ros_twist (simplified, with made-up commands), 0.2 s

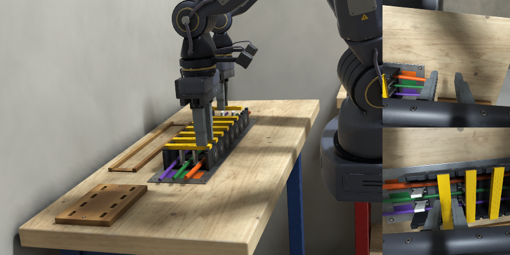R 450 -135 75, 0 11 -99, 1 99 11, 17. L 365 321 120, 0 0 -100, 1 100 0, 29. Base. Camera 42 1360 421, 31 -92 -25, -95 -30 -8

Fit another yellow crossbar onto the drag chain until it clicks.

right_twist: {linear: {x: -0.002, y: -0.002, z: -0.036}, angular: {x: 0.00, y: 0.00, z: 0.00}}
right_gripper: {position: 0.000}
left_twist: {linear: {x: 0.000, y: 0.000, z: 0.000}, angular: {x: 0.00, y: 0.00, z: 0.00}}
left_gripper: {position: 0.029}
cmd_vel: {linear: {x: 0.000, y: 0.000}, angular: {z: 0.00}}
